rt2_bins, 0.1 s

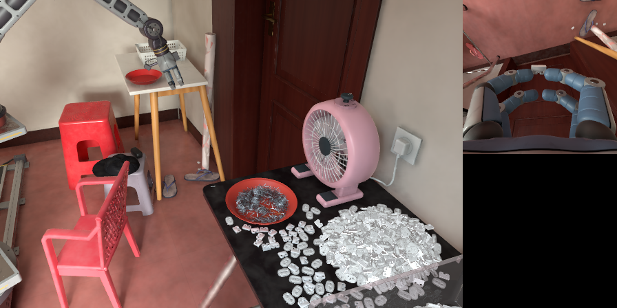R 953 -312 170, 28 -20 -94, 58 81 0, 15, tips 18 -17 130, 18 15 130, -18 11 128, -18 -11 128. Base. Camera 34 -1420 760, 63 56 -54, 67 -75 1

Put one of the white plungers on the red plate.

0 128 128 128 128 128 128 254 128 128 128 128 128 128 128 128 128 128 128 128 139 148 133
